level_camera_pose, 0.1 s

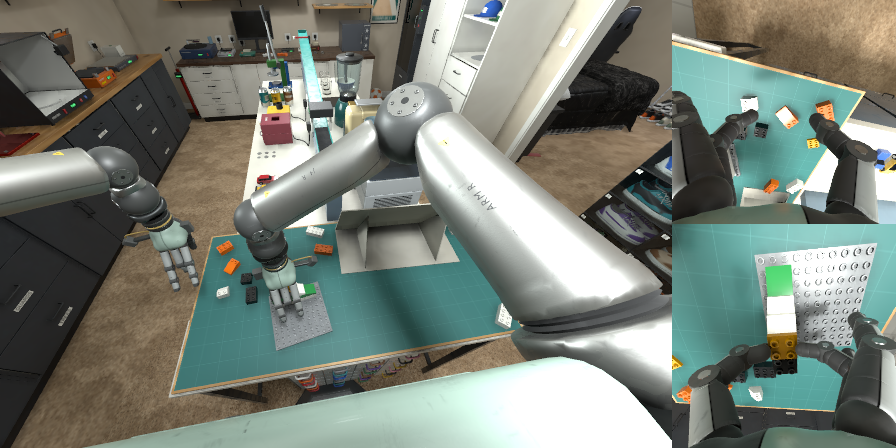R -138 600 274, 1 100 1, 31 1 -95, 25, tips 0 -23 128, 23 77 145, 0 20 130, -23 77 145. L -419 555 353, 0 100 0, -31 0 95, 60, tips 0 39 145, 23 -101 131, 0 -38 146, -23 -101 130. Base. Camera 695, 0 76 65, 100 0 0
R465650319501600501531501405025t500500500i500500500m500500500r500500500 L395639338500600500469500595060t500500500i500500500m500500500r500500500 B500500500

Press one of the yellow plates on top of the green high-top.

R466650319501600501531500405027t500499500i500501500m500501500 Li500497498m500499500r500499499
